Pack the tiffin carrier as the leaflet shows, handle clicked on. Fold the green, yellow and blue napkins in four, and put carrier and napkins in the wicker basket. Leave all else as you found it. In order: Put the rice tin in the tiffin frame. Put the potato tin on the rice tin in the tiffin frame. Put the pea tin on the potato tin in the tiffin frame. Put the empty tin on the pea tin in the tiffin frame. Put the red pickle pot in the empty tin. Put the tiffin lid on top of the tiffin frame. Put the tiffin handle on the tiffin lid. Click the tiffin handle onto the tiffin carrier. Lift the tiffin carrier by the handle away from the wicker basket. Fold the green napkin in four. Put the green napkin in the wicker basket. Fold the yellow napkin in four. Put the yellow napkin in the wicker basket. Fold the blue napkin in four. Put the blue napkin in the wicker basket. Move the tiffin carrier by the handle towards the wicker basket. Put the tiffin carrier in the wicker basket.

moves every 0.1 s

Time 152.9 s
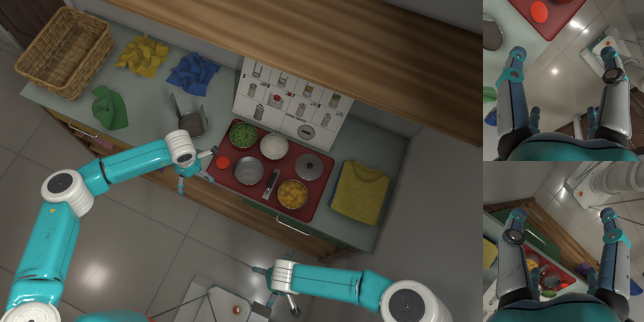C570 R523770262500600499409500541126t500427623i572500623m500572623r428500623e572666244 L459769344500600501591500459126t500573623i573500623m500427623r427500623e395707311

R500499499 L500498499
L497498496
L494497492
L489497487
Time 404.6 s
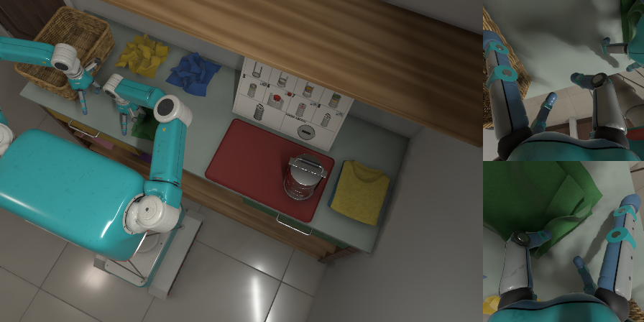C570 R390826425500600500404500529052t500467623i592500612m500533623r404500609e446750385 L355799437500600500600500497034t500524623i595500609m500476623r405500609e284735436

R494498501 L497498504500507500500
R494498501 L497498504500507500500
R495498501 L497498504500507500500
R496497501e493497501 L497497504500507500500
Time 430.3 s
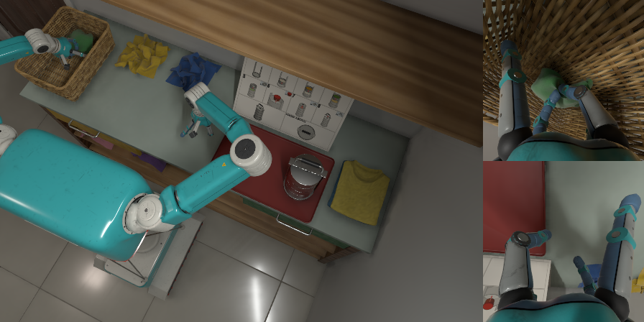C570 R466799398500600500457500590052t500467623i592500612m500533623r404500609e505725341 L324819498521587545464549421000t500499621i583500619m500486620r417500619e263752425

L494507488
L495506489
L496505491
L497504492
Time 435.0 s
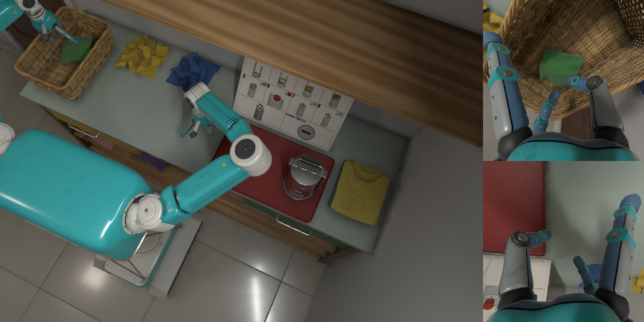C570 R466799398500600500457500590052t500467623i592500612m500533623r404500609e505725341 L321785493504600508458509410020t500517623i594500610m500483623r404500609e274741432

hold
L505499498500499500500t500503500m500497500
L512498496499497501500
L519498494498495501500
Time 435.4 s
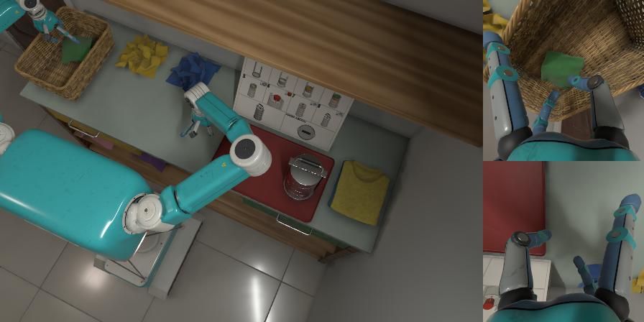C570 R466799398500600500457500590052t500467623i592500612m500533623r404500609e505725341 L324785492503600507460508409024t500519623i594500610m500481623r404500609e276741433

L524497492498493501500m500499500
L531497490498491501500
L537497488497490501500e523497510
L540498488497490501500
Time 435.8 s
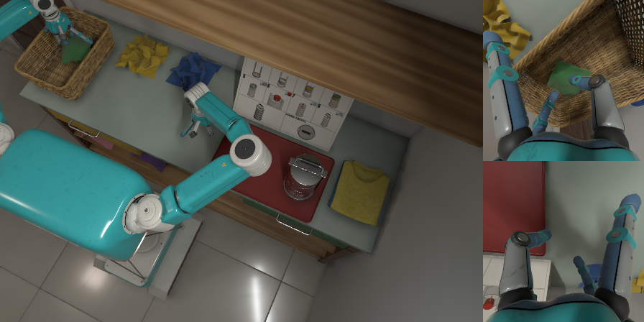C570 R466799398500600500457500590052t500467623i592500612m500533623r404500609e505726340 L337785488501600504472504404026t500520623i595500610m500480623r404500609e284741437

L539499489497489501500
L538502490498488501500
L538506491499487500500
L538509492499486500500
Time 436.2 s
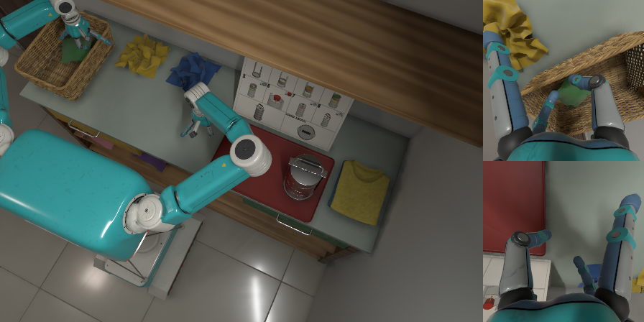C570 R466799398500600500457500590052t500467623i592500612m500533623r404500609e505726340 L354786483500600500490500401026t500520623i595500610m500480623r404500609e296741441

L538511492500485500500
L538512493501485500500
L538512493500486500500
L538512493500486500500
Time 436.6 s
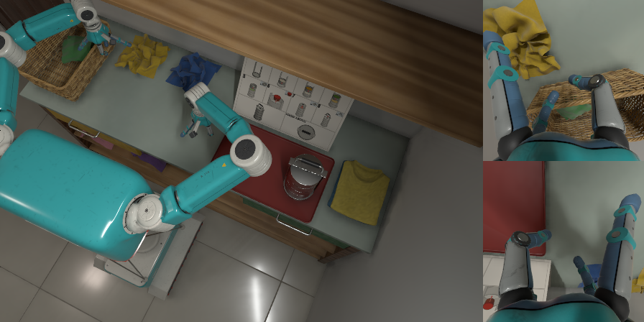C570 R466799398500600500457500590052t500467623i592500612m500533623r404500609e505726340 L370792480499600500512500401026t500520623i595500610m500480623r404500609e309744443

L538512493501485499500
L537512493501485499500
L537513493500486500500
L536514493500486500500
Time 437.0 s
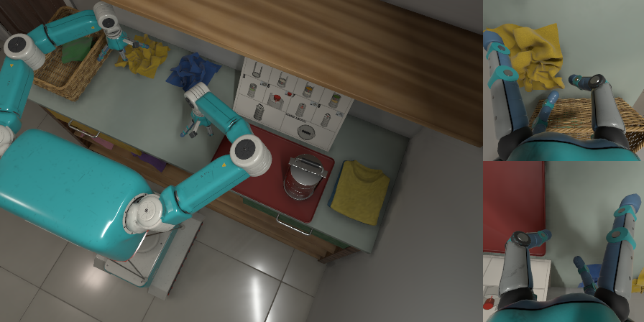C570 R466799398500600500457500590052t500467623i592500612m500533623r404500609e505726340 L387798477499600500533500406026t500520623i595500610m500480623r404500609e324748443

L534516493501486500500
L529522494501489500500
L524527495500494500500
L518529496500496500500
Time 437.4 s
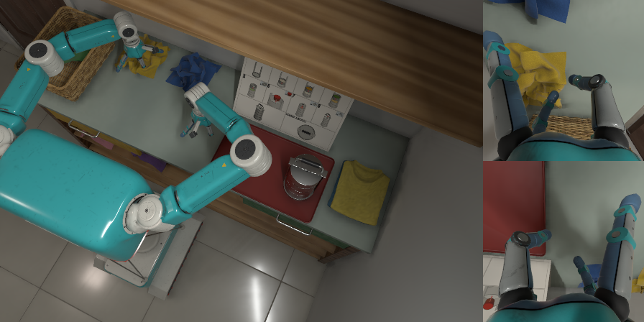C570 R466799398500600500457500590052t500467623i592500612m500533623r404500609e505726340 L400808475499600500548500412026t500520623i595500610m500480623r404500609e337753440

L512527497
L506523497501499499500
L502519498
L500515499
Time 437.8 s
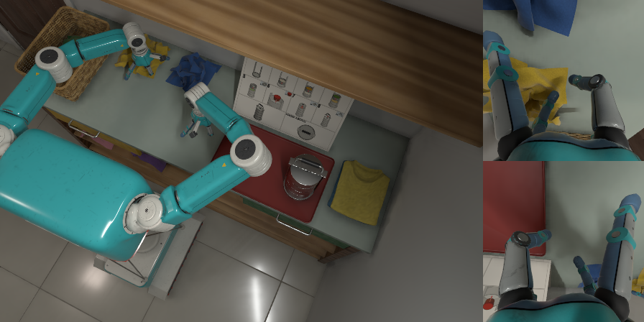C570 R466799398500600500457500590052t500467623i592500612m500533623r404500609e505726340 L404819474500600500550500414026t500520623i595500610m500480623r404500609e341759438

L500510499500500500500
hold
L499500500
hold
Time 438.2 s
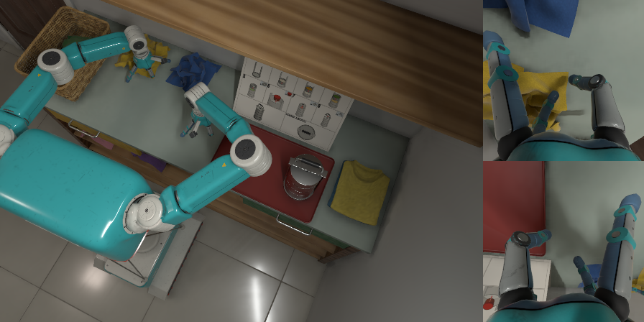C570 R466799398500600500457500590052t500467623i592500612m500533623r404500609e505726340 L404822474499600500550500414026t500520623i595500610m500480623r404500609e342760438

hold
L500500500
L499502501
L498504502
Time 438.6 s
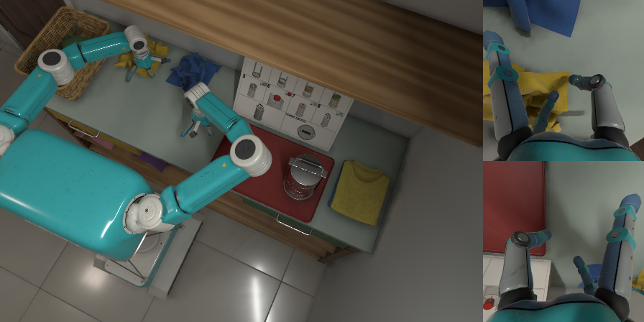C570 R466799398500600500457500590052t500467623i592500612m500533623r404500609e505726340 L404823475500600500550500414026t500520623i595500610m500480623r404500609e342761438

L498505503
L499506503
L499506502
L499506500
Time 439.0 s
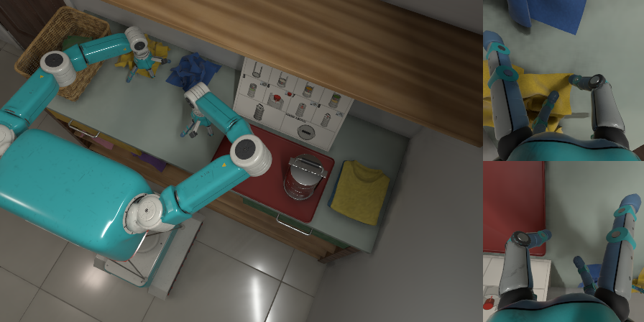C570 R466799398500600500457500590052t500467623i592500612m500533623r404500609e505726340 L403826476499600500550500414026t500520623i595500610m500480623r404500609e343762437

L499505499
L500504499
L500503499
hold
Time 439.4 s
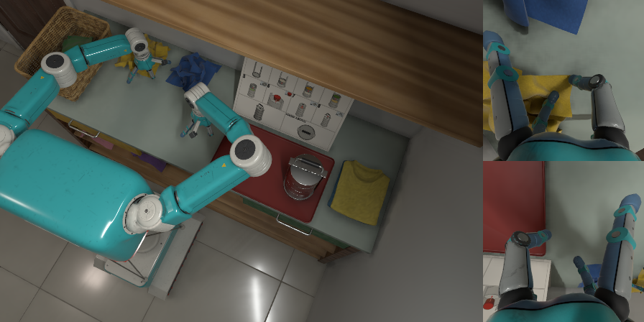C570 R466799398500600500457500590052t500467623i592500612m500533623r404500609e505726340 L403828476500600500550500414025t500519623i595500610m500481623r404500609e343763437

hold
Lt500496501i502500498m500504501
hold
Lt500496500m500504500
Lt500495500m500506500
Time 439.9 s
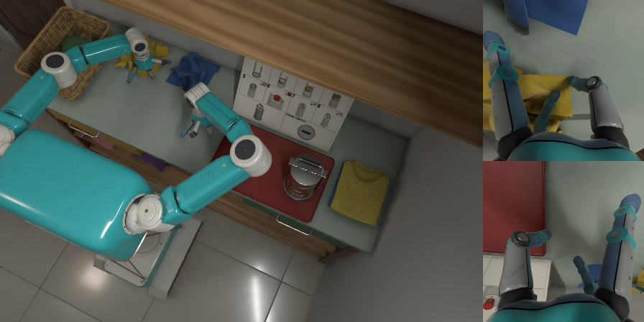C570 R466799398500600500457500590052t500467623i592500612m500533623r404500609e505726340 L403827476500600500550500414019t500516623i594500610m500483623r404500609e343763437

Lt500495500m500506500
Lt500495500
Lt500495500m500505500
Lt500495500m500505500
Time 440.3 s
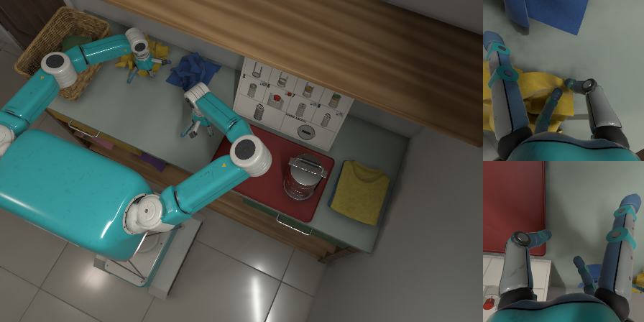C570 R466799398500600500457500590052t500467623i592500612m500533623r404500609e505726340 L403827476500600500550500414007t500510623i594500610m500489623r404500609e343763437

Lt500495500m500505500
Lt500495500m500505500
Lt500495500m500505500
Lt500495500m500501500
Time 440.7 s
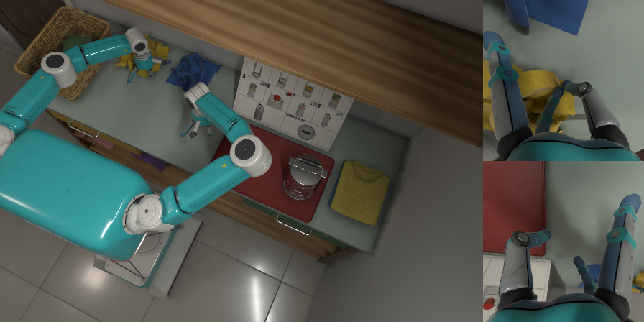C570 R466799398500600500457500590052t500467623i592500612m500533623r404500609e505726340 L403827476500600500550500414000t500506624i594500610m500492624r404500609e343763437

Lt500490494i501500499m500515491r502500501
Lt500479485i499500501m500529478r505500504
L498504500t500473477i496500503m500539465r505500504
Li494500504m500538465r505500504
Li494500505r505500504
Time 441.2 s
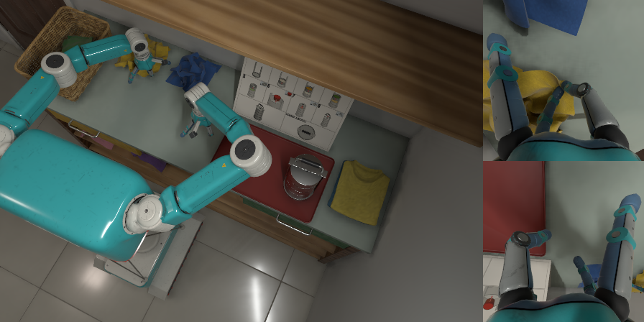C570 R466799398500600500457500590052t500467623i592500612m500533623r404500609e505726340 L403827476500600500550500414000t500505623i590500614m500492623r409500612e343763437

Li494500504r505500504
Li494500504r506500504
Lr506500504
Li495500503r506500504
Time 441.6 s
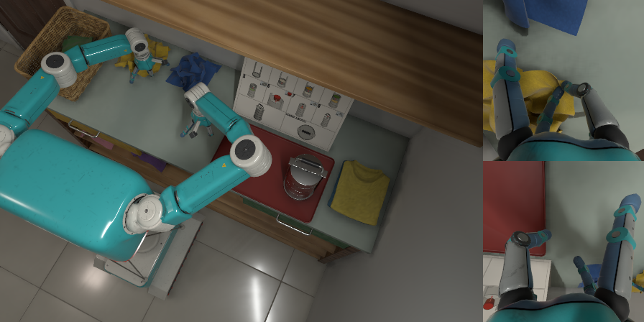C570 R466799398500600500457500590052t500467623i592500612m500533623r404500609e505726340 L403827476500600500550500414000t500505623i584500618m500492623r415500617e343763437

L498502500i495500503r506500503
L498501500r505500503
L498498499r504500502
L499495498r504500502
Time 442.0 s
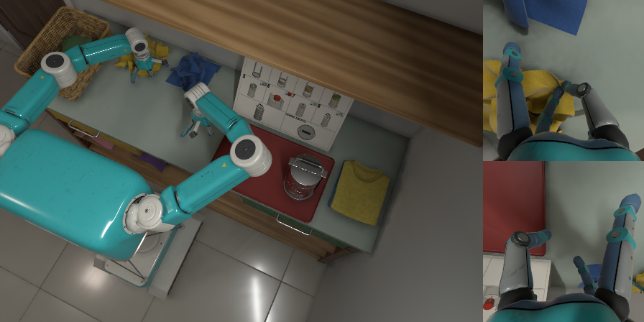C570 R466799398500600500457500590052t500467623i592500612m500533623r404500609e505726340 L403827476500600500550500414000t500505623i579500621m500492623r421500620e343763437

L499491498r503500501
L500488497500500499500
L500487496r502500501
L499488495
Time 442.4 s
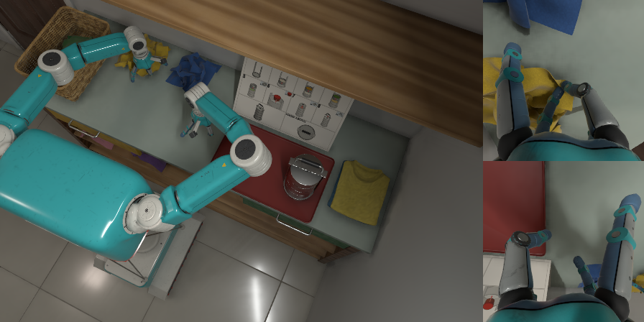C570 R466799398500600500457500590052t500467623i592500612m500533623r404500609e505726340 L403824475500600500550500414000t500505623i579500621m500492623r424500621e341761438

L499488494
L499488494
L499488494
L499489493
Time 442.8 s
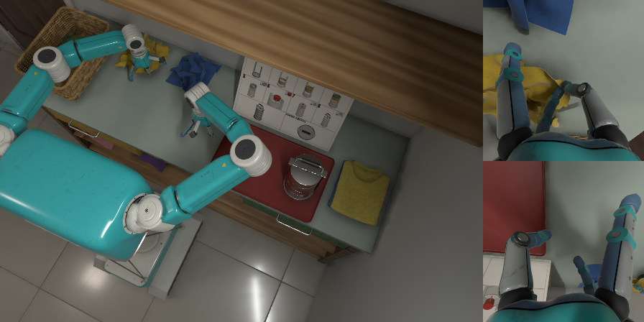C570 R466799398500600500457500590052t500467623i592500612m500533623r404500609e505726340 L403819473500600500550500414000t500505623i579500621m500492623r425500622e338758439

L499489494
L498490495
L499491495
L499492496
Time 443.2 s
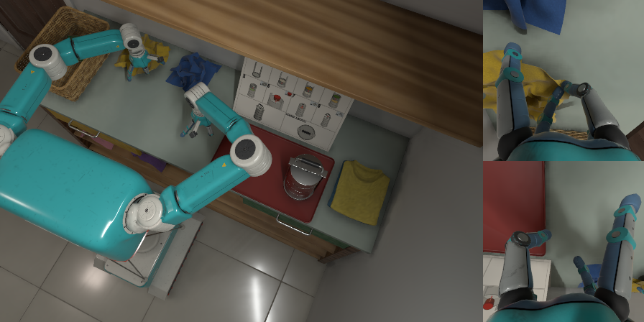C570 R466799398500600500457500590052t500467623i592500612m500533623r404500609e505726340 L402815470500600500550500414000t500505623i579500621m500492623r425500622e337756440

L499494497
L500495497
L500496498
hold
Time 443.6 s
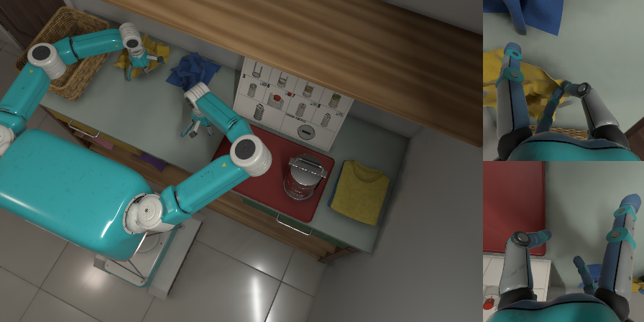C570 R466799398500600500457500590052t500467623i592500612m500533623r404500609e505726340 L402814470500600500550500414000t500505623i579500621m500492623r425500622e336756440

hold
hold
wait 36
L498495497
L497492494
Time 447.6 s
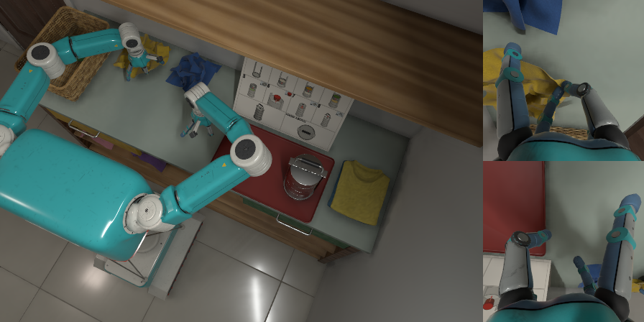C570 R466799398500600500457500590052t500467623i592500612m500533623r404500609e505726340 L402813469500600500550500414000t500505623i579500621m500492623r425500622e335755440

L497488491500501500500
L496485489
L494481487500501500500
L493478485500502500500
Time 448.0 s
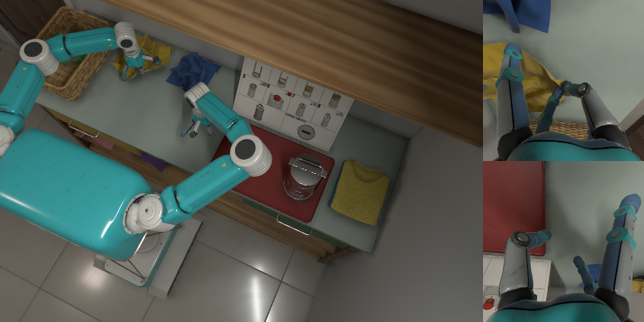C570 R466799398500600500457500590052t500467623i592500612m500533623r404500609e505726340 L400806464500600500549500413000t500505623i579500621m500492623r425500622e331752441

L493476484500502501500
L493476483499502501500
L493477483499502500500
L493477484500502500500
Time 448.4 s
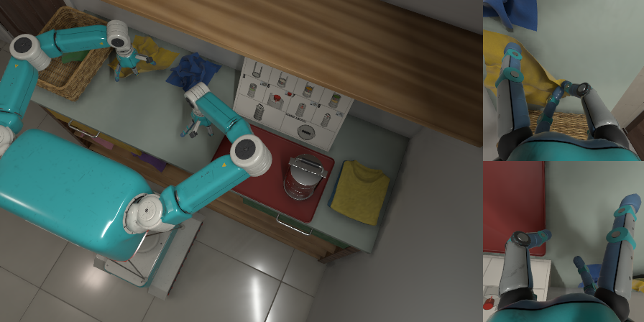C570 R466799398500600500457500590052t500467623i592500612m500533623r404500609e505726340 L397797457500600500546500411000t500505623i579500621m500492623r425500622e327747442

L493477483
L494477483500501500500
L495477483500502500500
L495477483
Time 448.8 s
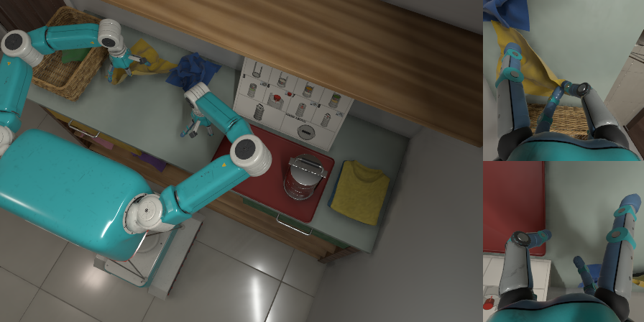C570 R466799398500600500457500590052t500467623i592500612m500533623r404500609e505726340 L394787450500600500544500410000t500505623i579500621m500492623r425500622e323742442

L496477482499502500500
L497477482499502500500
L498478482500502500500
L499479481500502500500
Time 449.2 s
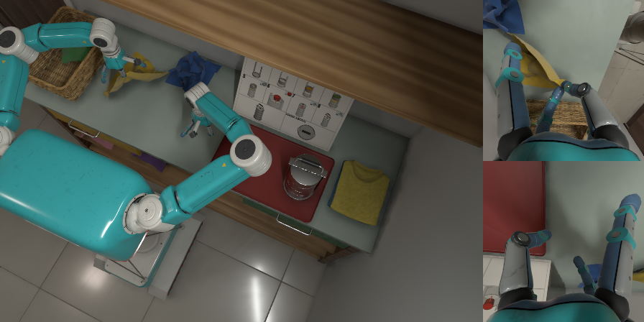C570 R466799398500600500457500590052t500467623i592500612m500533623r404500609e505726340 L393778443500600500541500409000t500505623i579500621m500492623r425500622e322737442

L499478480500502500500
L499478480500502501500
L500478480500502500500
L501479480500502500500
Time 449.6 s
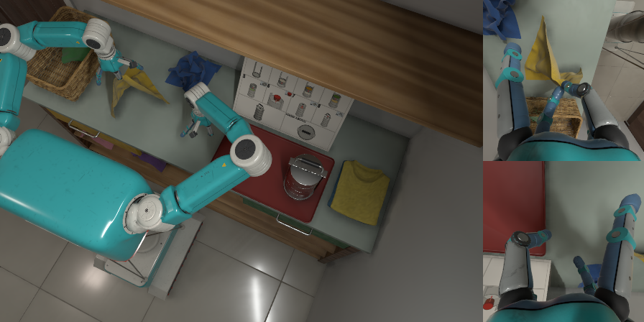C570 R466799398500600500457500590052t500467623i592500612m500533623r404500609e505726340 L393769434500600500538500408000t500505623i579500621m500492623r425500622e322732441

L500479481500502500500e504484495
L501478481500502500500m500537466e502481494
L502478481500502500500e503477492
L504480482499502500500e506480492
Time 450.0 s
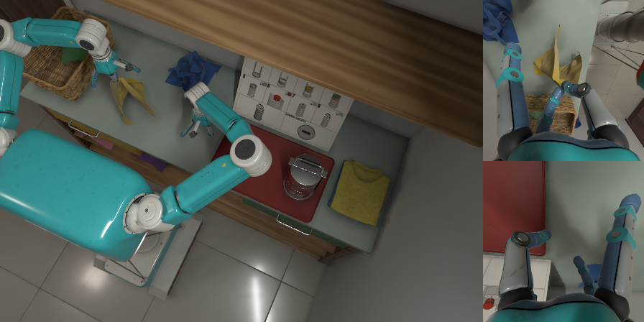C570 R466799398500600500457500590052t500467623i592500612m500533623r404500609e505726340 L394760426500600500535500407000t500505623i579500621m500492623r425500622e324724438

L507482485e510488494
L510484489e512492495
L510487491
L508489492
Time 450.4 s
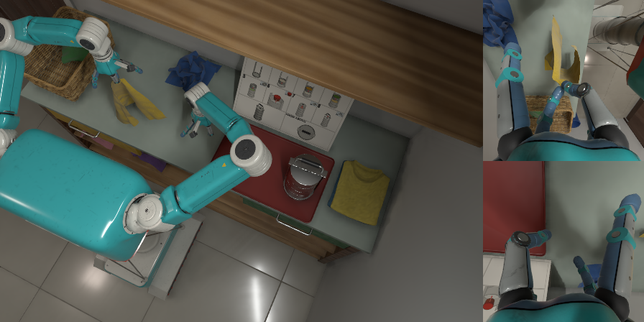C570 R466799398500600500457500590052t500467623i592500612m500533623r404500609e505726340 L398755422500600499535499406000t500505623i579500621m500492623r425500622e328719435

L507492494
L505494496501500500500e504492495
L502496498e501492496
hold
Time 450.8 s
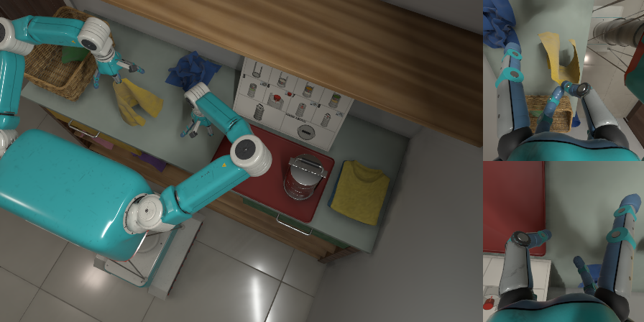C570 R466799398500600500457500590052t500467623i592500612m500533623r404500609e505726340 L399753421499600500535500406000t500505623i579500621m500492623r425500622e330716433

hold
hold
hold
hold
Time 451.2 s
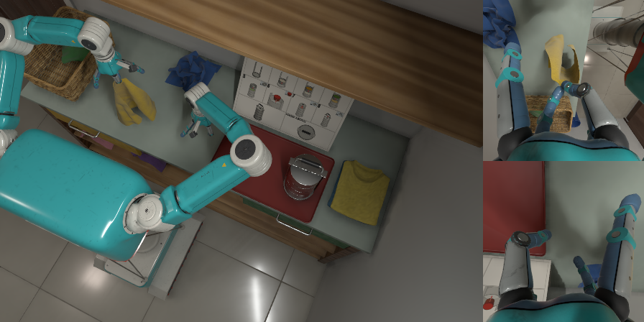C570 R466799398500600500457500590052t500467623i592500612m500533623r404500609e505726340 L399753421500600500535500406000t500505623i579500621m500492623r425500622e330716433

hold
hold
hold
hold
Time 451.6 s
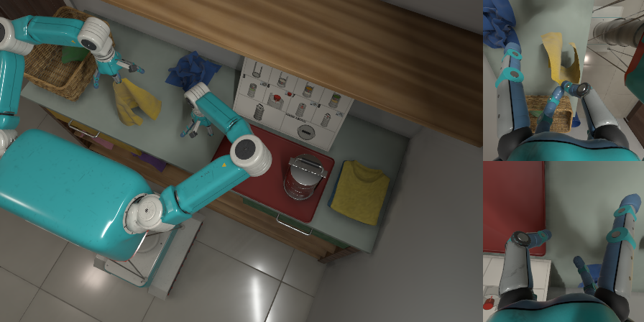C570 R466799398500600500457500590052t500467623i592500612m500533623r404500609e505726340 L399753421500600500535500406000t500505623i579500621m500492623r425500622e330716433

hold
hold
hold
hold
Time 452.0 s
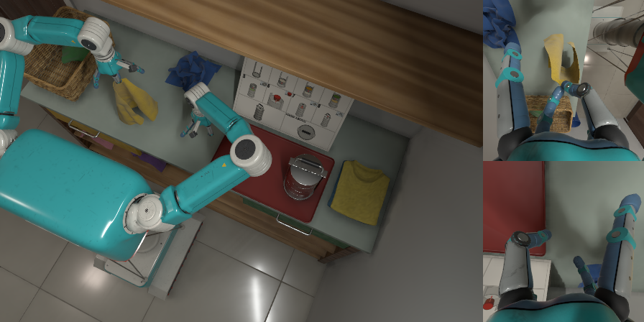C570 R466799398500600500457500590052t500467623i592500612m500533623r404500609e505726340 L399753421500600500535500406000t500505623i579500621m500492623r425500622e330716433

hold
hold
hold
hold
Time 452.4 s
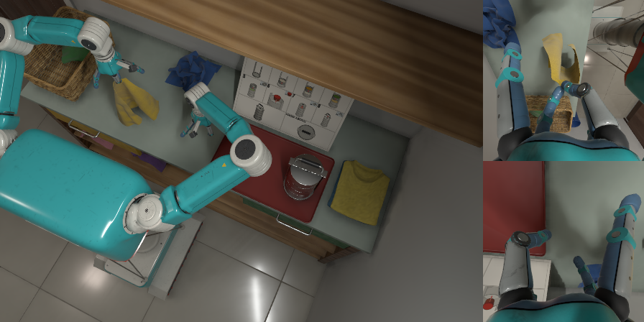C570 R466799398500600500457500590052t500467623i592500612m500533623r404500609e505726340 L399753421500600500535500406000t500505623i579500621m500492623r425500622e330716433

hold
hold
hold
hold
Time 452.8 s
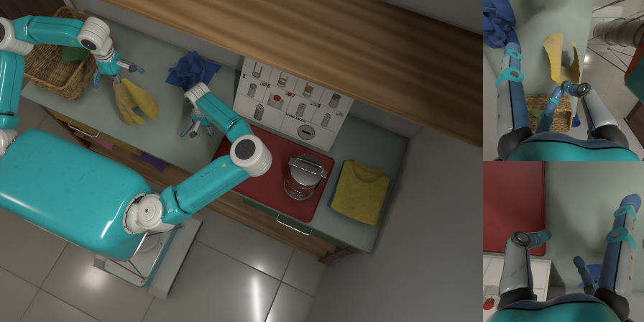C570 R466799398500600500457500590052t500467623i592500612m500533623r404500609e505726340 L399753421500600500535500406000t500505623i579500621m500492623r425500622e330716433

hold
hold
hold
hold
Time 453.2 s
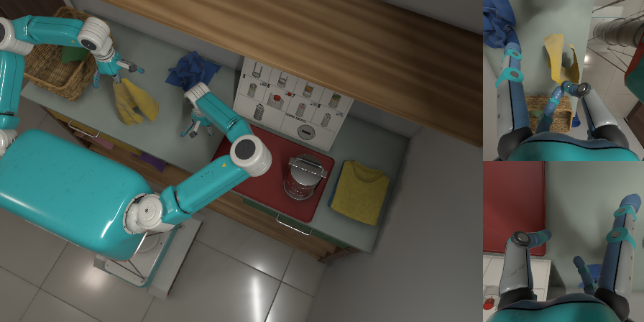C570 R466799398500600500457500590052t500467623i592500612m500533623r404500609e505726340 L399753421500600500535500406000t500505623i579500621m500492623r425500622e330716433

hold
hold
hold
hold
